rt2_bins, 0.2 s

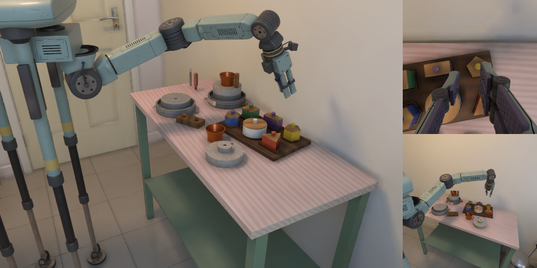R 913 -132 213, 42 14 -90, 33 -95 0, 28. Base. Camera 475 -1203 650, 12 87 -48, 99 -14 0

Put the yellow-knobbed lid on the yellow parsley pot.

0 119 130 128 128 128 128 196 128 128 128
